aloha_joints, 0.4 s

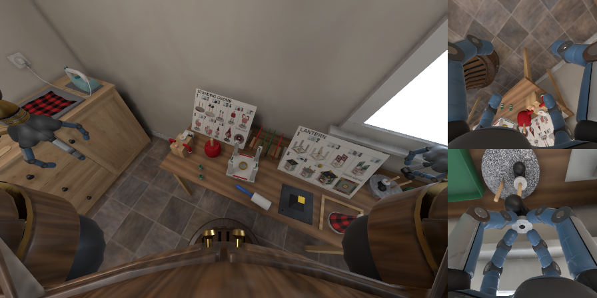R joints 105 82 -96 81 80 -70 -36, 418 -916 214, 18 -13 -98, 96 24 14, 30, tips 0 -25 177, 25 -2 178, 0 25 179, -25 -1 179. L joints 102 86 -85 113 88 -96 -106, 440 647 343, 0 0 -100, 45 89 0, 130, tips 0 75 179, 74 0 179, 0 -74 179, -75 0 179. Torso joints 401. Base. Head 0 57. Camera 103 -1 868, 54 0 -84, 0 -100 0
[1.783, 1.499, -1.492, 1.981, 1.536, -1.668, -1.846, 0.66, 0.000, 0.075, 0.179, 0.074, 0.000, 0.179, 0.000, -0.074, 0.179, -0.075, 0.000, 0.179, 1.828, 1.433, -1.679, 1.406, 1.399, -1.227, -0.623, 0.15, 0.000, -0.025, 0.177, 0.025, -0.002, 0.178, 0.000, 0.025, 0.179, -0.025, -0.001, 0.179, 0.401, 0.000, 0.000, 0.000, -0.001, 0.993]

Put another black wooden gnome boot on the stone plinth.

[1.784, 1.499, -1.491, 1.981, 1.536, -1.668, -1.846, 0.67, 0.000, 0.075, 0.178, 0.075, 0.000, 0.179, 0.000, -0.075, 0.179, -0.075, 0.000, 0.179, 1.835, 1.406, -1.662, 1.315, 1.417, -1.213, -0.718, 0.08, 0.000, -0.018, 0.174, 0.017, -0.003, 0.175, 0.001, 0.019, 0.177, -0.017, -0.003, 0.175, 0.401, 0.000, 0.000, 0.000, -0.001, 0.993]
